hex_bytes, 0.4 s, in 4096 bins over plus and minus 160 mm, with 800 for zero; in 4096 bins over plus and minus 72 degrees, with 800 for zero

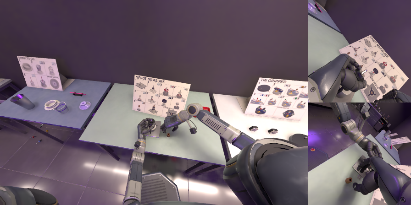R 99 643 298, -1 100 0, -100 -1 -7, 40, tips 15 19 124, 24 74 125, 6 75 126, -10 41 66, -21 39 59. L -23 620 353, 72 0 69, 69 1 -72, 22, tips 15 -19 124, 15 -69 126, 7 -44 74, -10 -40 66, -21 -39 59. Base. Head -9 50. Camera 730, 0 76 64, 100 0 0

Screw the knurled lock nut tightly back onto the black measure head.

80F7E992D8017FC77D94C8008008008008008008008008008008008008008008007F97F8807800800800FFF8136F97B68269117A08018027ED8018037DF7FC8017E6800800800800800
